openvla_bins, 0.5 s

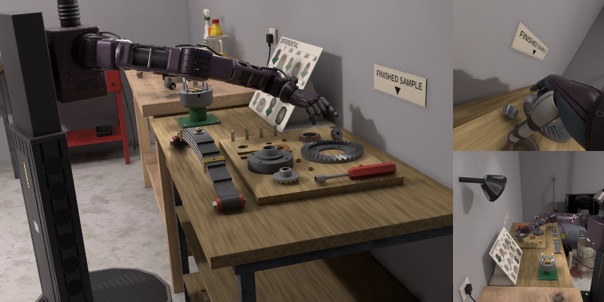R 288 -96 1622, 58 80 18, 52 -18 -84, 60, tips 13 -10 103, 12 88 104, 5 37 62, -8 34 55, -18 33 50. Base. Camera 514, -7 -95 -31

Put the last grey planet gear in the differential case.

128 128 128 128 128 128 91 128 148 129 128 110 129 128 128 128 128 128 128 128 128 128 128 128 128
